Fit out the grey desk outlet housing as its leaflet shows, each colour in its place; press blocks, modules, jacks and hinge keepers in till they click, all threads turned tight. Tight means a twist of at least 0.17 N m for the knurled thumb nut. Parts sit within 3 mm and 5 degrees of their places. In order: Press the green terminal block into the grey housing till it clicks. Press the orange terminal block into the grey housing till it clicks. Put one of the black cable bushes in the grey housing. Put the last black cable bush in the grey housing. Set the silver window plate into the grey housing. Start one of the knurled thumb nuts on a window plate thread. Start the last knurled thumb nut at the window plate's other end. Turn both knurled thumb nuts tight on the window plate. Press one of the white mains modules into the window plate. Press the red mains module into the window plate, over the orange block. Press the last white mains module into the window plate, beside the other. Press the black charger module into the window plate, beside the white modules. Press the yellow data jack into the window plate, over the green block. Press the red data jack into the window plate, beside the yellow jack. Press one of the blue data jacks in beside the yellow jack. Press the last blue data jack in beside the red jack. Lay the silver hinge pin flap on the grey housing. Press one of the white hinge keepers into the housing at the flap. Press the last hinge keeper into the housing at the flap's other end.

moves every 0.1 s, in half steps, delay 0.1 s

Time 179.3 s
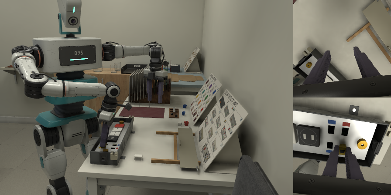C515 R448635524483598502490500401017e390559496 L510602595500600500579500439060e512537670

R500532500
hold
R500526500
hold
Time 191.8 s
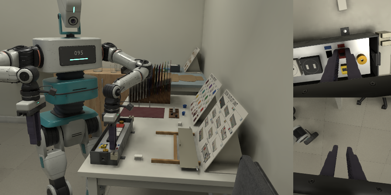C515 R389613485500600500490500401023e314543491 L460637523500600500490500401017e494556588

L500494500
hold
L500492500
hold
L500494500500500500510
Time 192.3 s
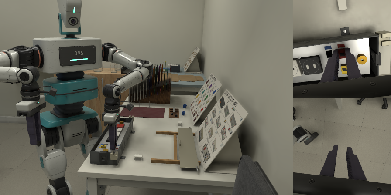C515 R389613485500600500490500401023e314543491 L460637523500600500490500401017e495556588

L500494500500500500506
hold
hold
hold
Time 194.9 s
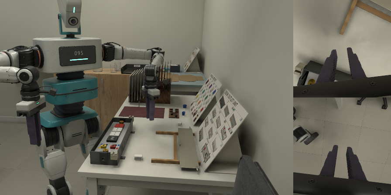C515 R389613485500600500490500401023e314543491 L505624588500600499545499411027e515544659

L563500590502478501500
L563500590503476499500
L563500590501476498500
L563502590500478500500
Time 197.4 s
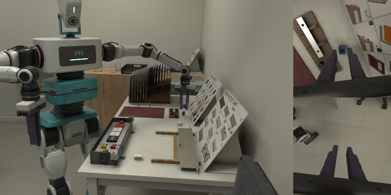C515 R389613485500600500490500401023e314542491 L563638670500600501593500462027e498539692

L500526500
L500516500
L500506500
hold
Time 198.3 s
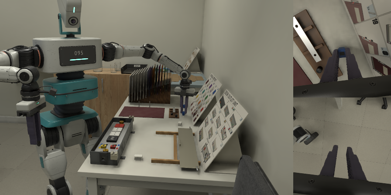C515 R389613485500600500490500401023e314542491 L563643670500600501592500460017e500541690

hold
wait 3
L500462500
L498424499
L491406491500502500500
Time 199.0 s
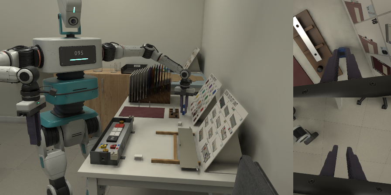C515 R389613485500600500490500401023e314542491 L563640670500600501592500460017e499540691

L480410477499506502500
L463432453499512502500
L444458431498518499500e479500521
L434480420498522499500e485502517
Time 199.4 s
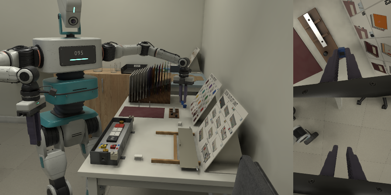C515 R389613485500600500490500401023e314543491 L557621662501600500589499454017e491537699

L429494417497522501500e492502507
L430500415497522501500
L431502418497522501500
L432500416497522501500
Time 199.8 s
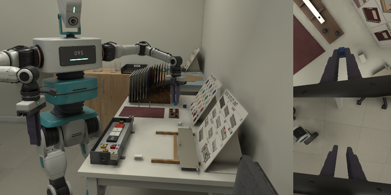C515 R389613485500600500490500401023e314542491 L542619644502600499580497440017e491537699

L432500416498522499500
L432502416498522499500
L432502416498522499500
L431500418498522499500
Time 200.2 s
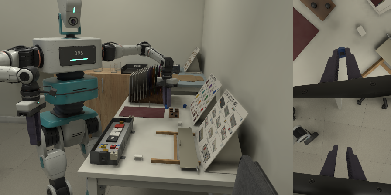C515 R389613485500600500490500401023e314542491 L529619628503600498570496429017e494538696

L431500418498522499500
L432500416498522499500
L433500417498522499500
L431500418498522499500e546508427
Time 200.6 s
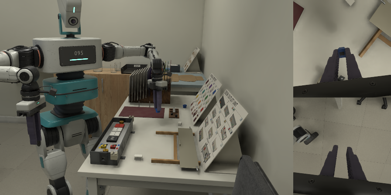C515 R389613485500600500490500401023e314542491 L513619610504600496557495418017e503540686

L431500418498522499500e544504417
L433498417498522499500
L431500418498522499500
L431500418498522499500
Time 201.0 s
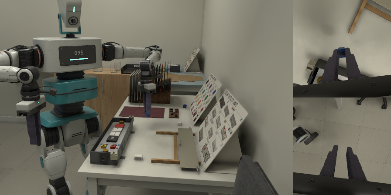C515 R389613485500600500490500401023e314542491 L498619591504600495543494410017e513542667

L432500416499522497500
L433500417499522497500e511506384
L433500417498522499500e500504385
L431500418496522498500e491506389
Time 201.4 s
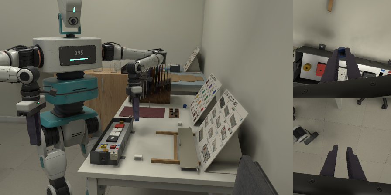C515 R389613485500600500490500401023e314542491 L482619571506600494524493403017e517545635

L431500418496522498500e480506389
L432500416499522497500
L432498416499522497500
L432502419496522498500
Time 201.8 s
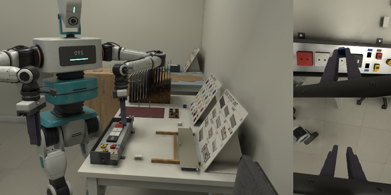C515 R389613485500600500490500401023e314542491 L468620555506600493510492401017e513546616

L434508420496520498500
L442526428499518497500
L451544441499516497500
L469550463496510498500
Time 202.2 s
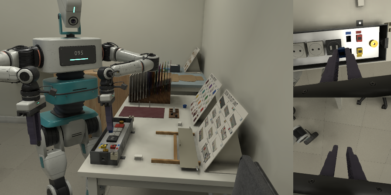C515 R389613485500600500490500401023e314542491 L454622537507599492494492400017e502549596

L487546485497504501500
L500528496
hold
L502502501
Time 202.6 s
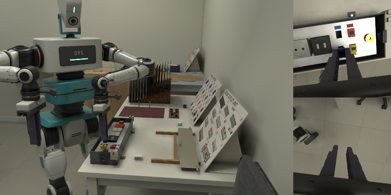C515 R389613485500600500490500401023e314542491 L449631532507599490490491401017e498554591

hold
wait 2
L500506500
L500512500501502498500
L500512500
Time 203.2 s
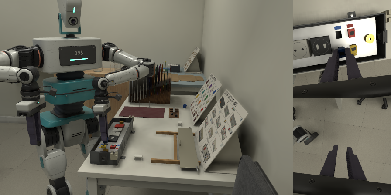C515 R389613485500600500490500401023e314542491 L450632532507599490490491401017e498554591

L499510502
L495506506e502498501
L491504509e502496501
L495502506508500506500
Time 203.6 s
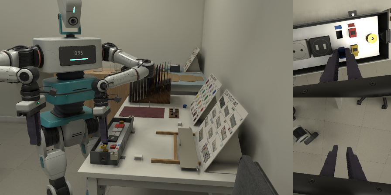C515 R389613485500600500490500401023e314542491 L449634533507599490489491401017e497555591

L496506505516500512500
L497506501515500511500
L500506500510500507500
L500506500506500505500
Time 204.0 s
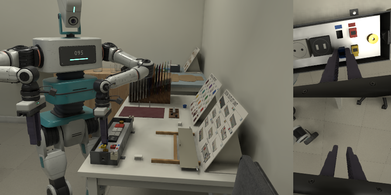C515 R389613485500600500490500401023e314542491 L449634532502600497489497401017e497555590

hold
hold
L500516500
L500526500
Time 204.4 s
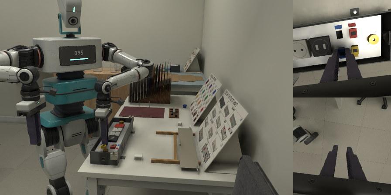C515 R389613485500600500490500401023e314542491 L450635532500600500489500401017e496556590

L500530500
L500532500
hold
hold
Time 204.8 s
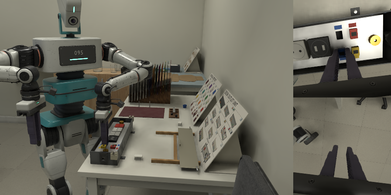C515 R389613486500600500490500401023e314542491 L449637532501600500489500401017e496557590

L500510500
L500496500
L500494500
hold
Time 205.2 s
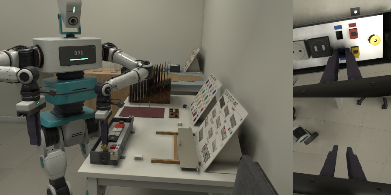C515 R389613485500600500490500401023e314542491 L449637532500600500489500401017e496557590

hold
hold
L500494500500500500510
L500494500500500500506
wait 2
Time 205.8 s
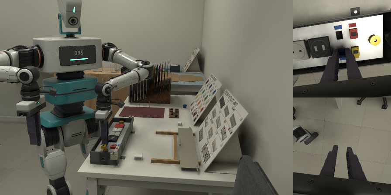C515 R389613485500600500490500401023e314542491 L450637532500600500489500401017e496557590

hold
hold
hold
hold
hold
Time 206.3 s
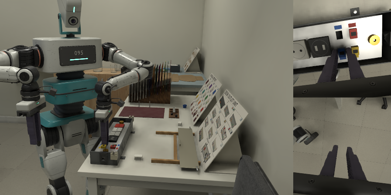C515 R389613485500600500490500401023e314542491 L450636532500600500489500401023e496556590

hold
hold
L497502501
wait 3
L500478500
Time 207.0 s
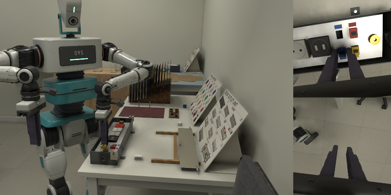C515 R389613485500600500490500401023e314542491 L449636532500600500489500401023e496556590

L503456504501496498500
L517448528502478492500
L530452559504458487507e527466522
L536468573503446484500
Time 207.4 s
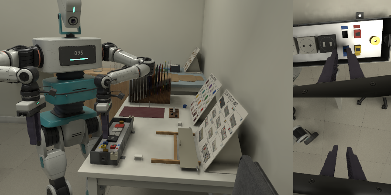C515 R389613485500600500490500401023e314542491 L452627537504600501501501400023e498553591

L538486574504444482500
L534496563503452484500
L524500547503464488500
L512500526503480495500
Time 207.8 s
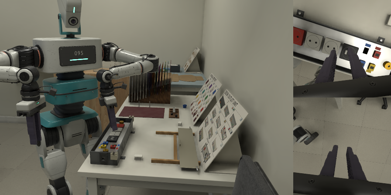C515 R389613485500600500490500401023e314543491 L459624551515599506538500407030e504549597

hold
L500500500501500498500
hold
hold
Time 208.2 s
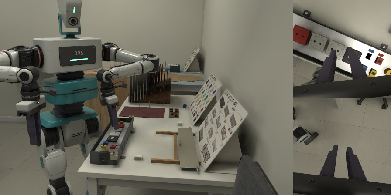C515 R389613485500600500490500401023e314542491 L460624553516598507543500410030e504549598

hold
B500500505
B500500519
B500500533
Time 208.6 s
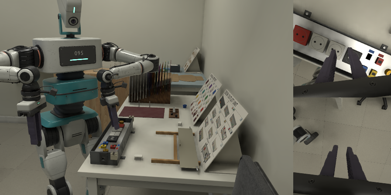C515 R390613485500600500491500400023e314542491 L460624554516598508544500410030e504549599

B500500538
R502500501 L502500501 B500500530
hold
R498500499 L498500499
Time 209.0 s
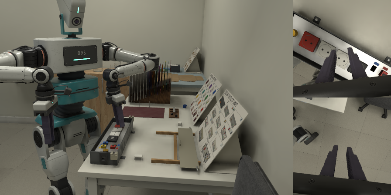C515 R403613487500600500501500400023e327543484 L466624562515598509552500415030e505549611

hold
hold
hold
L521500530
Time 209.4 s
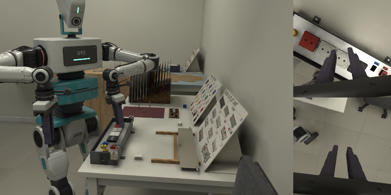C515 R402613486500600500500500400023e327543484 L465624561515598509552500415030e505549611

L544500561
L557500580
L559500586
L560500587
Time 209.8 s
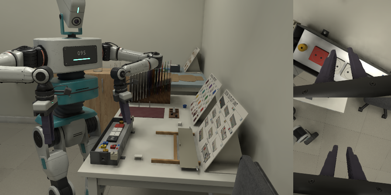C515 R402613486500600500500500400023e327542484 L475624575515598508552499415030e510548624

L560500587
L560500587
L560500587e495482617
L562500588e484480617
